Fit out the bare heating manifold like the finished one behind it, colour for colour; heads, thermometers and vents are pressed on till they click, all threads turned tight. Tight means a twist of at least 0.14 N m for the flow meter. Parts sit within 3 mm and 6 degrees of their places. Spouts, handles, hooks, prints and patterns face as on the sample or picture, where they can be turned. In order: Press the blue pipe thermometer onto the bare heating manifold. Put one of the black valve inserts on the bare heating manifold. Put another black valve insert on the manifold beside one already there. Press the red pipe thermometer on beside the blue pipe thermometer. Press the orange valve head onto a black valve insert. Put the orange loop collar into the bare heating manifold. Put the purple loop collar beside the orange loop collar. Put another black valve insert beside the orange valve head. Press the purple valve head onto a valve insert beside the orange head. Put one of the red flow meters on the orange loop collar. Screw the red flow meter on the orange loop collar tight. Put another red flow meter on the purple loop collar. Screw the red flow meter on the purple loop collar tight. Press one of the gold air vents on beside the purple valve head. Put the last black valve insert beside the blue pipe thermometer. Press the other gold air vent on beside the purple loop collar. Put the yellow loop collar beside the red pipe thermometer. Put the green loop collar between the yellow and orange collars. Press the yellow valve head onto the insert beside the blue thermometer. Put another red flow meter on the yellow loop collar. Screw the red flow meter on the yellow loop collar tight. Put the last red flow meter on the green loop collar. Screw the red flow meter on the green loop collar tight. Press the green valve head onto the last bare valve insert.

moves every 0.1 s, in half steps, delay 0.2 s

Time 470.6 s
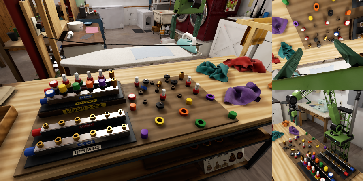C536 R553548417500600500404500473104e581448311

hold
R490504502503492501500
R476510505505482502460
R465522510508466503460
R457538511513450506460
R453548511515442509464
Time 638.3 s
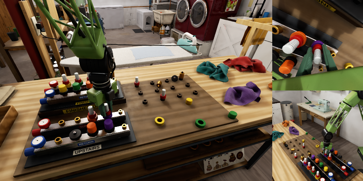C536 R469612358501600500561500579029e460456289

R502498499500556500500
R502498499500536500500
R501498502
hold
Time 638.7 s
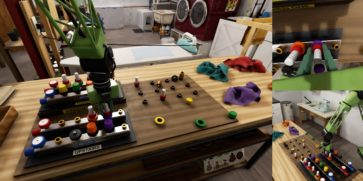C536 R469612358500600499592500540029e460457290

hold
R500500500500500500500
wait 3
R500500500500500500510
hold
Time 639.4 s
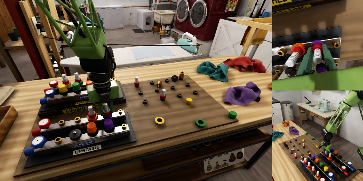C536 R469612358500600499594500535029e460457290

hold
hold
R500496500
R501478502500504500500
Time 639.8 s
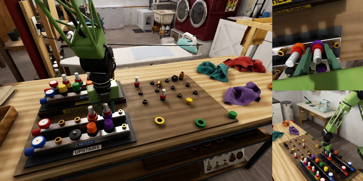C536 R469612358500600499594500535039e460457290

R501456502500506500500
R501438502
R506434504500500500500
R531446528500492500500
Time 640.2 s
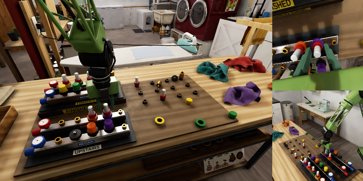C536 R469606358500600499594500533039e460455286

R560468553500486500500
R578490570500482500500
R581500571500478500500
R581506573500476500500
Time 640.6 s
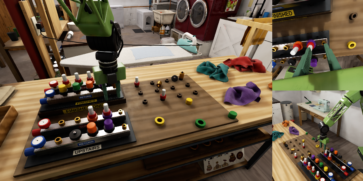C536 R478596366500600499592500539039e462453282

R581508573500478500500
R581506571502478499500
R581506573502478499500
R581506573502476499500
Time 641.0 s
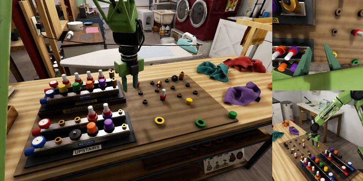C536 R495597381500600499584501554039e471460294

R581508573502476499500
R581508571502478499500
R581506573500478500500
R581506573500478500500
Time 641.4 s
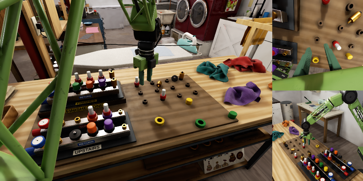C536 R513598397500600499573500568039e481469305

R581508573502478499500
R581508571502478499500
R581506571502478499500
R581508573502478499500
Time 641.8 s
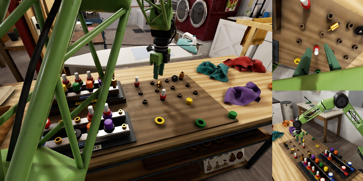C536 R530599413500600499561501580039e492480317

R581506571500478500500
R579508572500476500500
R579508574502476499500
R583508572502478499500
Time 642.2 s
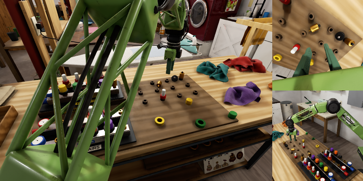C536 R548600429500600499546501589039e502495329

R581510571502478499500
R575516567502480499500
R565520560500486500500
R543530541500492500500
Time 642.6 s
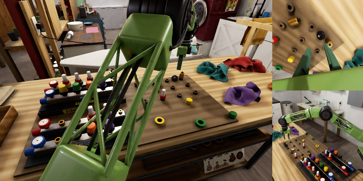C536 R565602444500600500530500595039e514515341

R519534520
R504520505
R501514502
R498510501
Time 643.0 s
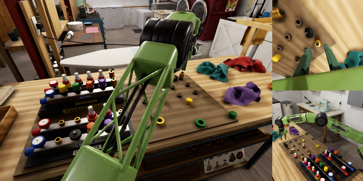C536 R573608451500600500525500597039e521534349

hold
hold
hold
R497518499
R497536497
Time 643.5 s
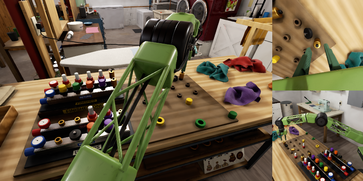C536 R573609451500600500525500597039e521534349

R497546499
R499544498
R500538500
R500528500
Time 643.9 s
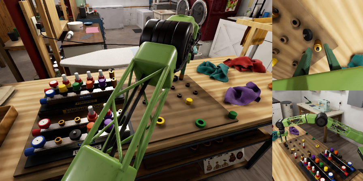C536 R572616451500600500525500597039e521534349

R500518500
R500510500
R500504500
hold
